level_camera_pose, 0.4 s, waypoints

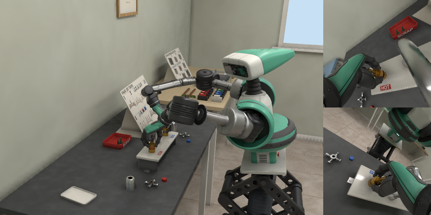R 35 702 1688, 0 100 1, 89 1 -45, 21, tips 15 30 124, 25 64 125, 6 67 125, -10 40 62, -21 39 57. L -29 702 1487, 1 100 0, 99 -1 -11, 21, tips 16 -30 124, 24 -65 125, 8 -66 125, -10 -40 63, -21 -39 56. Base. Camera 812, 1 33 94, 100 -2 0
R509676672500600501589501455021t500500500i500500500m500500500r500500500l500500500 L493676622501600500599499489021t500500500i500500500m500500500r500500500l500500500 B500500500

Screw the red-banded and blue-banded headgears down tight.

R509676672500600500531500405006t503528489i497485495m500486495r500501496l500501497 L493676621501600500562499422004t501470488i497515495m497517493r500500496l500499497
